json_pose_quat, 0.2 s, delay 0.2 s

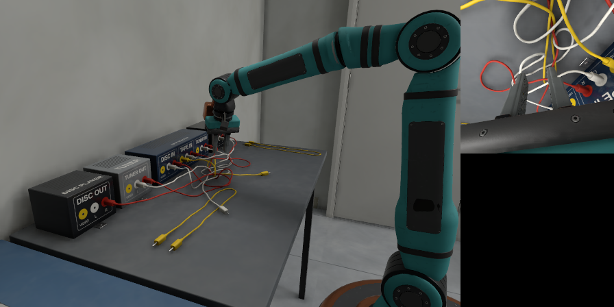R 657 -247 888, 14 -21 -97, 85 53 1, 28. Camera 361 769 1198, 24 -93 -29, -97 -25 1
{"arm": {"position": [0.657, -0.247, 0.888], "rotation": [0.114, 0.480, 0.868, -0.058], "gripper": 0.028}}

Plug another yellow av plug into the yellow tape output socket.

{"arm": {"position": [0.552, -0.251, 0.888], "rotation": [0.072, 0.819, 0.560, -0.103]}}
